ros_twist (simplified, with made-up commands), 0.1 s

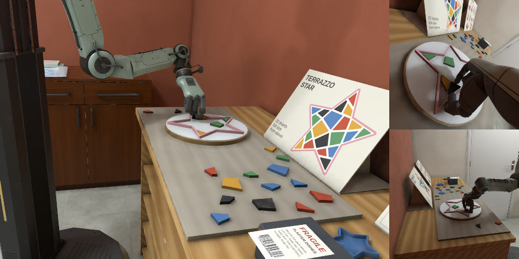R 492 196 38, 0 0 -100, 52 -85 0, 19, tips 23 30 129, 23 82 131, 8 54 76, -13 51 67. Base. Camera 564 -989 409, -5 94 -34, 99 8 7

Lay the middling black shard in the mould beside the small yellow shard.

twist: {linear: {x: 0.000, y: 0.000, z: 0.000}, angular: {x: 0.00, y: 0.00, z: 0.00}}
gripper: {position: 0.019}
thumb: {thumb_x: -0.001, thumb_y: -0.020, thumb_z: 0.000}
index: {index_x: 0.000, index_y: 0.020, index_z: 0.000}
middle: {middle_x: 0.000, middle_y: 0.000, middle_z: 0.000}
ring: {ring_x: 0.000, ring_y: 0.000, ring_z: 0.000}
cmd_vel: {linear: {x: 0.000, y: 0.000}, angular: {z: 0.00}}
